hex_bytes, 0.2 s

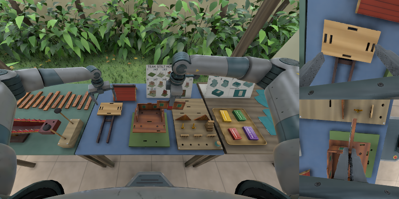R 124 498 387, 0 100 1, -7 1 -100, 5. L -331 647 526, 0 100 0, 94 0 34, 128. Base. Head 0 50. Camera 1549, 0 77 64, 100 0 0

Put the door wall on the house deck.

67896B868805818821FF68017FC801800800800000800800800800800
